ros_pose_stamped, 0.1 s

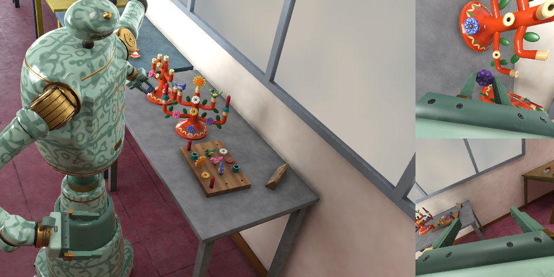R 288 -475 1143, 84 50 -21, 48 -87 -12, 110. L 52 591 937, 56 44 -71, 72 18 67, 36. Base. Camera 643 -1185 2112, -11 79 -61, 96 25 15
right_pose: {position: {x: 0.2884, y: -0.4750, z: 1.1432}, orientation: {x: -0.760, y: -0.160, z: -0.596, w: 0.202}}
right_gripper: {position: 0.1100}
left_pose: {position: {x: 0.0516, y: 0.5908, z: 0.9366}, orientation: {x: 0.525, y: 0.761, z: 0.365, w: 0.114}}
left_gripper: {position: 0.0358}
base: {forward: 0.0000, left: 0.0000, turn_left: 0.000}

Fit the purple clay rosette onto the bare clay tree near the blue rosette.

right_pose: {position: {x: 0.2887, y: -0.4749, z: 1.1429}, orientation: {x: -0.761, y: -0.159, z: -0.596, w: 0.202}}
left_pose: {position: {x: 0.0684, y: 0.6241, z: 0.9351}, orientation: {x: 0.516, y: 0.736, z: 0.427, w: 0.104}}
left_gripper: {position: 0.0319}
base: {forward: 0.0000, left: -0.0001, turn_left: 0.000}
